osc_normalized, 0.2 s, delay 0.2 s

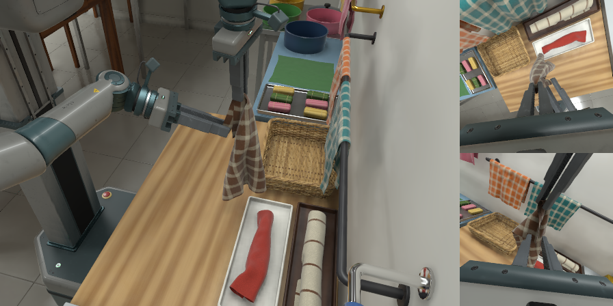R 601 -159 1106, 91 23 -36, 32 -92 23, 26. L 631 -135 1192, 3 14 -99, -21 -97 -14, 10. Base. Camera 766 -798 1616, -17 73 -67, 97 25 3

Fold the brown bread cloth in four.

[0.000, -0.003, -0.001, 0.000, 0.000, 0.000, 1.00, 0.000, 0.000, 0.000, 0.000, 0.000, 0.000, 0.91, 0.000, 0.000, 0.000]
